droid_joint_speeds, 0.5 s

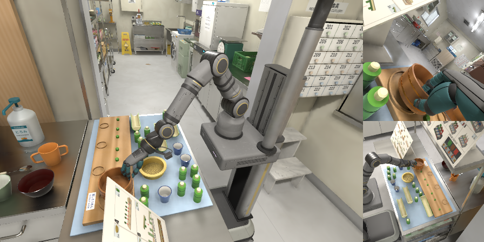R joints -12 31 10 109 17 -13 -21, 562 199 86, 24 8 -97, 91 33 26, 0, tips 13 32 104, 18 44 105, 3 44 105. Torso joints 580. Base. Camera 534 706 651, -25 -81 -54, -97 25 6

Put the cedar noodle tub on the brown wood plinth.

[-0.03, 0.01, -0.03, -0.01, 0.01, 0.01, -0.01, 1.00, 0.000, 0.000, 0.000, 0.000, 0.000, 0.000, 0.000, 0.000, 0.000, 0.000, 0.000, 0.000, 0.000]
